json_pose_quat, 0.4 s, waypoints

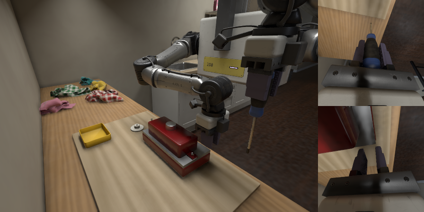R 374 174 107, 0 0 -100, -100 3 0, 22. L 407 303 318, 0 0 -100, -100 3 0, 29. Base. Camera 761 436 427, -53 -75 -40, -80 59 -3
{"right": {"position": [0.374, 0.174, 0.107], "rotation": [0.002, 0.697, -0.717, 0.001], "gripper": 0.022}, "left": {"position": [0.407, 0.303, 0.318], "rotation": [0.000, 0.696, -0.718, 0.000], "gripper": 0.029}, "base": [0.000, 0.000, 0.000]}

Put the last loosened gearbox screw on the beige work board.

{"right": {"position": [0.431, 0.166, 0.100], "rotation": [-0.001, 0.696, -0.718, 0.001]}, "left": {"position": [0.407, 0.302, 0.318], "gripper": 0.000}}
